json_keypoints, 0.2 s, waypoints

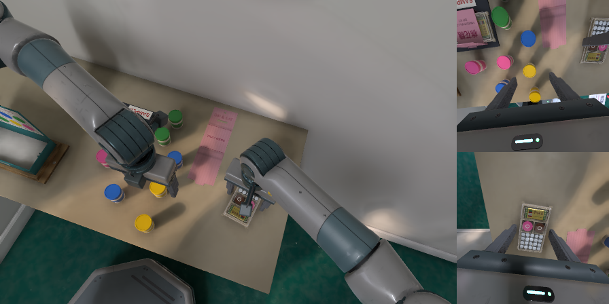R 578 -133 825, -1 0 -100, -10 100 0, 88. L 455 68 901, 0 0 -100, 28 -96 0, 88. Base. Camera 356 -167 1566, 38 18 -91, 54 -84 6
{"right": {"points": [578.9, -133.0, 945.3, 583.4, -187.1, 825.4, 572.8, -79.6, 825.2]}, "left": {"points": [454.8, 68.0, 1021.1, 469.6, 15.9, 901.2, 439.8, 119.7, 901.0]}, "base": [0.0, 0.0, 0.000]}

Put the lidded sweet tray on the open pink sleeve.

{"right": {"points": [576.9, -133.3, 939.9, 582.2, -187.0, 819.9, 572.6, -79.5, 819.9]}, "left": {"points": [454.7, 68.1, 1021.1, 469.5, 16.0, 901.2, 439.7, 119.8, 901.1]}, "base": [0.2, -0.2, 0.000]}
